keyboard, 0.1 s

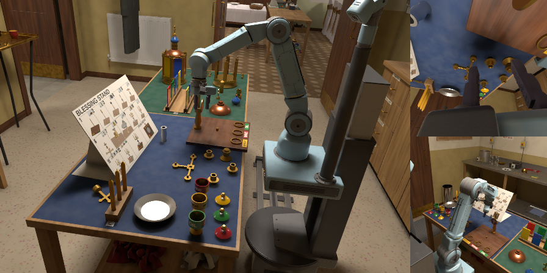R -4 554 1275, -3 98 -20, 92 10 39, 43. Base. Camera 731, 3 48 88, 100 -6 0

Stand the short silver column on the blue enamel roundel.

> a24 f12 s5 i2 q5
